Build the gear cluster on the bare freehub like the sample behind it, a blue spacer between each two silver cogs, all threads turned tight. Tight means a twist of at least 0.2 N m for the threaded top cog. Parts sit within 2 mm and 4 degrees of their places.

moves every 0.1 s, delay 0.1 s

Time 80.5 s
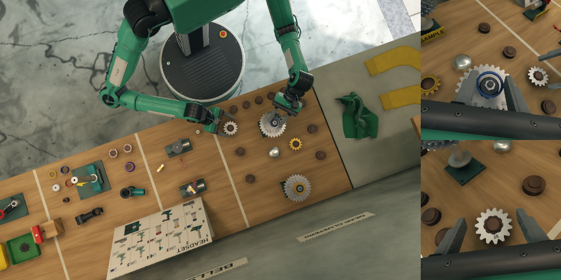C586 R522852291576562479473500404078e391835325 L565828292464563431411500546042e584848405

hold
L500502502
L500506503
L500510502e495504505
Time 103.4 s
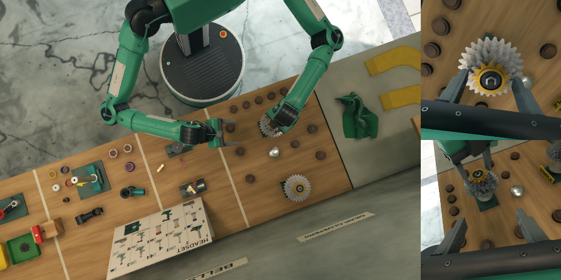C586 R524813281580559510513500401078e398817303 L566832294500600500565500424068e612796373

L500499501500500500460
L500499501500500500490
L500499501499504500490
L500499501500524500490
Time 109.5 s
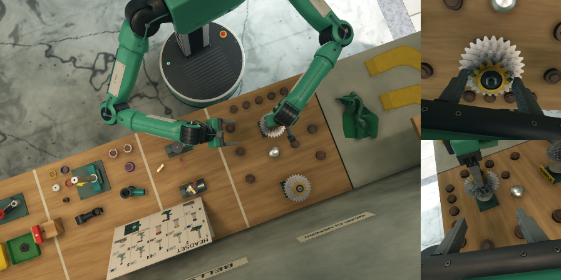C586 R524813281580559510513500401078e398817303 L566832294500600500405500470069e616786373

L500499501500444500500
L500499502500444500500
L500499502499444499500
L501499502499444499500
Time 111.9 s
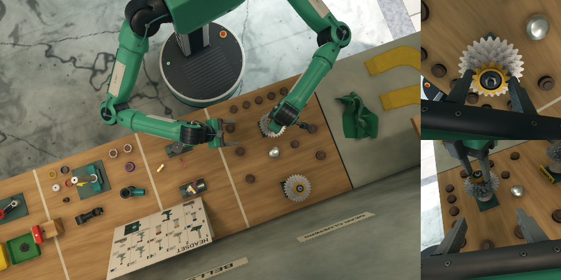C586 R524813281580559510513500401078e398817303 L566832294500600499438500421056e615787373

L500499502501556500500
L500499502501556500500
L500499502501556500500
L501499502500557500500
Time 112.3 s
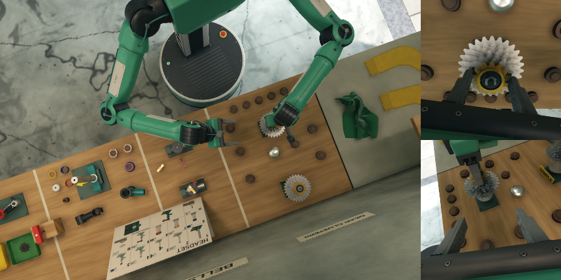C586 R524813281580559510513500401078e398817303 L566833294500600500400500493056e616784372

L501499502500557500500
L501499502500556500500
L501499502500556500500
L501499501500557499500
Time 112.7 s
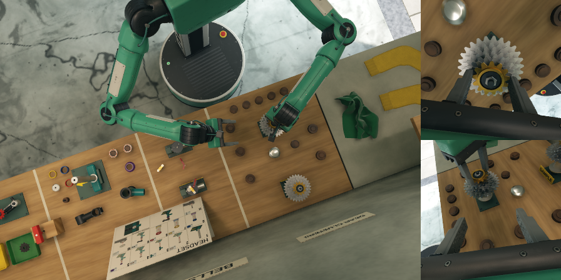C586 R524813281580559510513500401078e398817303 L565833294499600500428500569056e617780372

L501499501500557499500
L501499501501556500500
L501499501501556500500
L501499501500556500500
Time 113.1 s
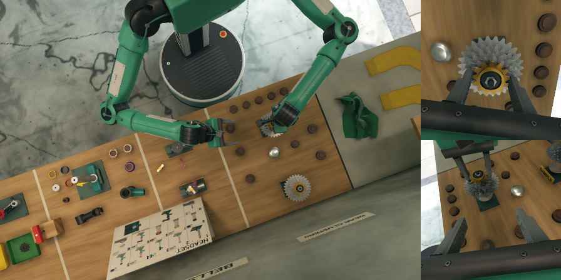C586 R524813281580559510513500401078e398817303 L565833294500600500503500600056e617778372

L501499501500556500500
L501499501501557499500
L501499501500557499500
L501499501500557499500
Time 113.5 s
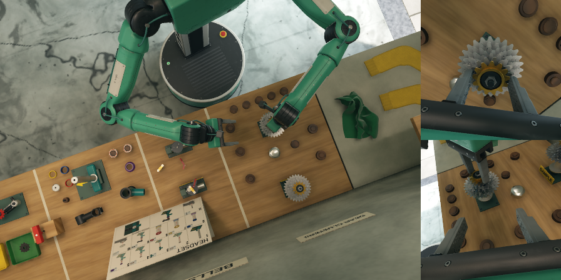C586 R524813281580559510513500401078e398817303 L565833294499600500576500565056e618775372

L501499501501556499500
L501499501500556499500
L501499501500553499500
L501499501500534499500
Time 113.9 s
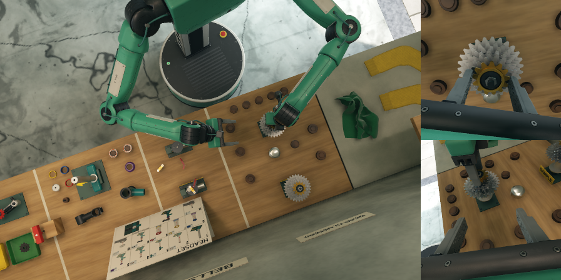C586 R524813281580559510513500401078e398817303 L566833294500600500599501487056e618774372

hold
hold
hold
L501499501500500499513
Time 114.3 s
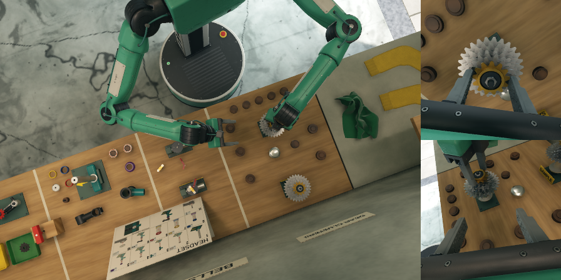C586 R524813281580559510513500401078e398817303 L566833294500600500591500459056e618773371

hold
hold
hold
L500499501499488500500
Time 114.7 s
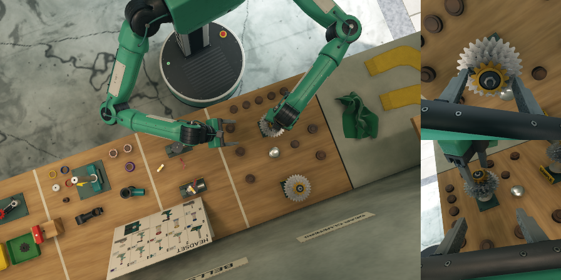C586 R524813281580559510513500401078e398817303 L566833294500600501591500459069e618773371

L500499501499466500500
L500499502500450500500
L500499502500444500500
L500499501499443500500
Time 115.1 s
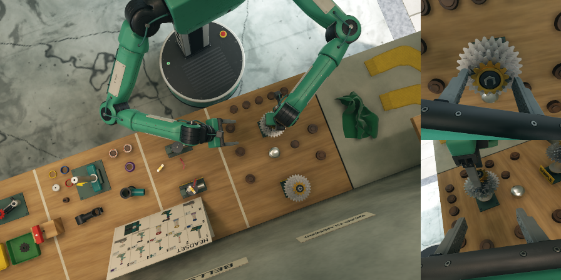C586 R524813281580559510513500401078e398817303 L566833294500600501599499510069e618774371

L500499501499444500500
L500499502499444500500
L500499502499444500500
L500499501499443500500
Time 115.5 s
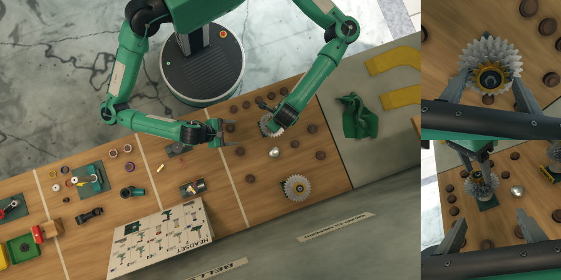C586 R524813281580559510513500401078e398817303 L566833294500600500559500581069e618775372

L500500501500443500500e498509500
L500500501500444501500
L500499501499444500500
L500499502499444500500
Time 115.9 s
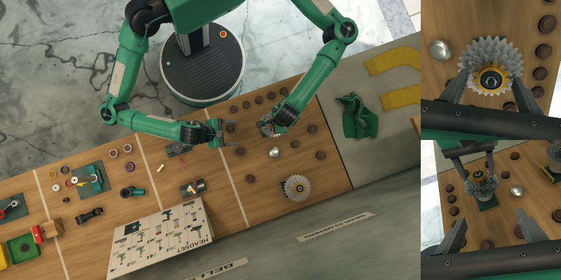C586 R524813281580559510513500401078e398817303 L566833294500600501480499598069e617779372

L499499502499444500500
L500499501500443500500
L500499501500443500500
L500499501500444500500
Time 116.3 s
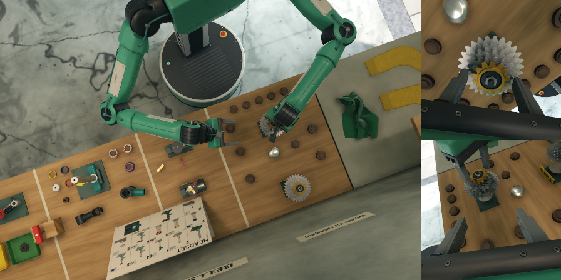C586 R524813281580559510513500401078e398817303 L566833294500600500414499550069e617781372

L500499502499444500500
L500499502499444500500
L501499501500443500500
L501500501500443500500e495512499
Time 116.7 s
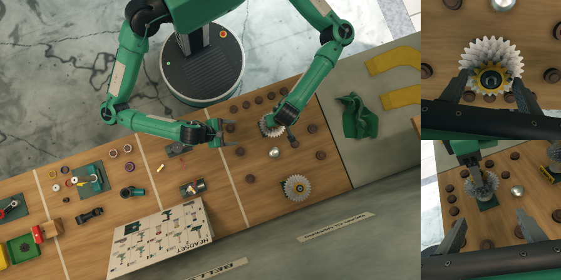C586 R524813281580559510513500401078e398817303 L566832294499600500405499470069e617784373

L500500501500444499500
L499499502500444499500
L500499502500444500500
L500499501499444500500
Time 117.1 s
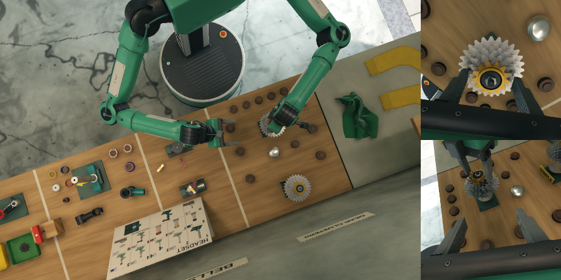C586 R524813281580559510513500401078e398817303 L566833294500600500458500409069e615788372

L501499501499443500500
L500500502500444500500
L500499501500444500500
L500499501500456500500
